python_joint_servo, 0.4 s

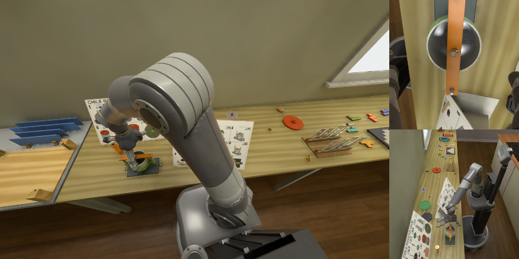R joints -46 20 -5 110 -14 58 34, 427 337 200, 0 0 -100, 99 -15 0, 152, tips 0 -93 176, 30 124 157, 0 91 178, -30 123 159. Torso joints 861. Base. Head -16 52. Camera 13 136 825, 60 -17 -78, -28 -96 0
arm.servo_j([-0.811, 0.351, -0.079, 1.917, -0.236, 1.017, 0.596])
arm.gripper.move(0.152)
arm.move_thumb(0.000, -0.093, 0.176)
arm.move_index(0.030, 0.124, 0.157)
arm.move_middle(0.000, 0.091, 0.178)
arm.move_ring(-0.030, 0.123, 0.159)
torso.move(0.861)
base.move(0.000, 0.000, 0.000)
head.move(-0.282, 0.900)

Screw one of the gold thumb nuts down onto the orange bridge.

arm.servo_j([-0.721, 0.284, -0.106, 1.931, -0.254, 1.080, 0.460])
arm.gripper.move(0.133)
arm.move_thumb(0.000, -0.079, 0.176)
arm.move_middle(0.000, 0.075, 0.178)
arm.move_ring(-0.030, 0.125, 0.157)
head.move(-0.280, 0.899)
